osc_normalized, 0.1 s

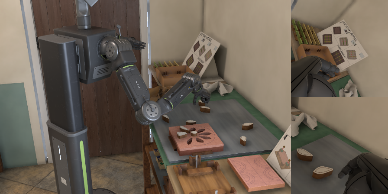R 458 -388 97, 14 33 -93, 90 -43 -1, 31, tips 13 9 105, 13 69 105, 5 37 62, -9 34 55, -18 33 49. L 540 109 323, 34 -93 -15, -87 -37 33, 81, tips 13 10 103, 18 -89 104, 3 -89 105, -11 -90 102, -24 -88 86. Base. Camera -930 -1348 811, 66 65 -38, 69 -72 -3

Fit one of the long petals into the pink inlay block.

[0.159, 0.059, -0.012, -0.002, -0.010, 0.031, 0.23, 0.000, 0.000, 0.000, 0.000, 0.000, 0.000, 0.000, 0.000, 0.000, 0.000, 0.000, 0.000, 0.000, 0.000, 0.000, 0.000, 0.000, 0.000, 0.000, 0.000, 0.000, -1.00, 0.000, 0.000, 0.000, 0.000, 0.000, 0.000, 0.000, 0.000, 0.000, 0.000, 0.000, 0.000, 0.000, 0.000, 0.000, 0.000, 0.000, 0.000]
